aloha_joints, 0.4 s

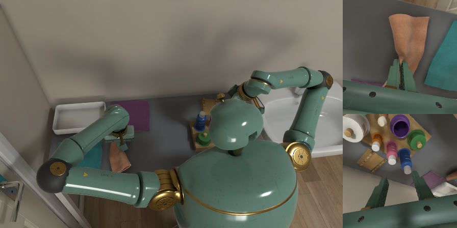R joints 139 43 -74 133 -102 104 -158, 408 -99 221, 32 26 -91, -64 77 0, 48. L joints 4 115 18 132 134 -90 64, 416 336 69, 1 1 -100, 16 99 1, 5. Torso joints 140. Base. Camera -149 337 996, 58 -21 -79, -27 -96 6
[0.073, 2.001, 0.316, 2.312, 2.344, -1.562, 1.125, 0.04, 2.420, 0.755, -1.292, 2.314, -1.785, 1.818, -2.751, 0.44, 0.140, 0.000, 0.000, 0.000]

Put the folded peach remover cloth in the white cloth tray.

[0.131, 1.990, 0.375, 2.204, 2.480, -1.705, 0.915, 0.03, 2.421, 0.755, -1.292, 2.314, -1.785, 1.819, -2.751, 0.44, 0.140, 0.000, 0.000, 0.001]
